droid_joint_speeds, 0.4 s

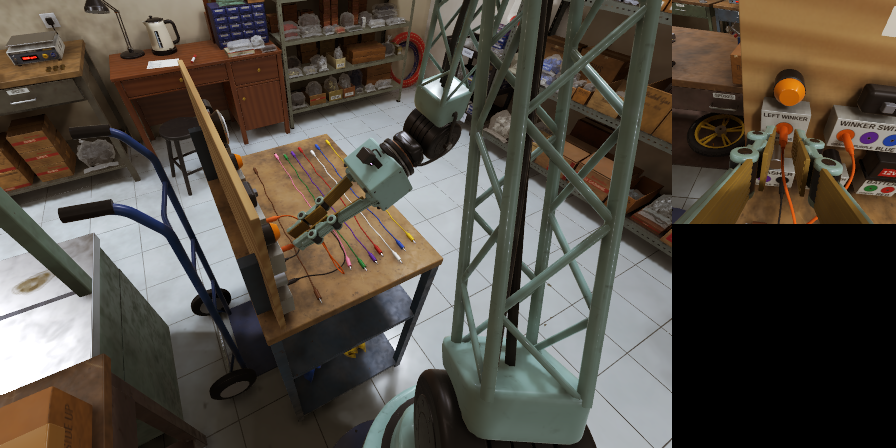R joints 30 32 138 57 65 10, 483 32 1082, 3 86 -51, 100 -4 0, 24. Torso joints 155. Camera 51 173 1585, 61 -31 -73, -46 -89 0

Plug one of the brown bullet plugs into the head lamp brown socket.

[0.23, -0.13, -0.30, -0.40, 0.10, 0.35, 0.87, 0.000]
